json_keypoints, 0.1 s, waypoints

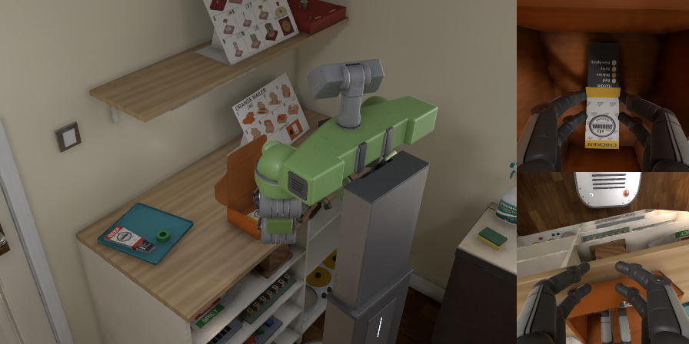R 299 -144 76, 25 12 -96, 2 99 13, 36, tips 19 -26 146, 18 26 147, -18 26 147, -18 -26 147. L 459 -114 27, -2 14 -99, -100 -9 0, 39, tips 18 27 146, 18 -28 146, -18 -31 146, -18 31 146. Base. Camera -716 990 1357, 60 -54 -58, -67 -74 0
{"right": {"points": [268.9, -158.3, 191.2, 297.9, -172.0, 72.2, 299.2, -116.8, 79.2], "thumb": [18.7, -25.8, 146.5], "index": [18.4, 25.8, 146.5], "middle": [-18.4, 26.3, 146.7], "ring": [-18.4, -25.6, 146.7]}, "left": {"points": [461.5, -131.1, 145.4, 429.9, -116.7, 26.8, 489.1, -111.3, 26.6], "thumb": [18.2, 27.5, 145.7], "index": [18.4, -28.0, 145.7], "middle": [-18.4, -31.2, 146.0], "ring": [-18.4, 31.3, 146.1]}, "base": [0.0, 0.0, 0.000]}

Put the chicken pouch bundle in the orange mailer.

{"right": {"points": [269.6, -156.7, 191.4, 297.6, -170.3, 72.4, 298.9, -116.0, 79.0], "thumb": [18.7, -25.4, 146.1], "index": [18.4, 26.4, 146.5], "middle": [-18.4, 26.4, 146.6], "ring": [-18.4, -25.8, 146.7]}, "left": {"points": [460.7, -130.6, 140.5, 436.6, -115.1, 21.7, 481.8, -111.6, 21.7], "thumb": [18.2, 17.9, 142.8], "index": [18.4, -12.2, 141.4], "middle": [-18.4, -16.4, 142.4], "ring": [-18.4, 15.7, 142.4]}, "base": [0.1, -0.2, 0.000]}
